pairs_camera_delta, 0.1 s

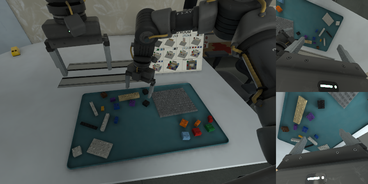R 2 -8 594, -10 78 62, 86 38 -34, 110. L -142 -67 354, 0 71 70, -97 17 -18, 110. Base. Camera 582, 0 -71 -70

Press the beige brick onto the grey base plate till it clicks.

R: position x=+6 y=-18 z=+1 rotation rx=+5.1 ry=+0.0 rz=-5.9 | L: position x=+0 y=+0 z=+0 | base forward=+0 left=+0 turn_left=+0.0
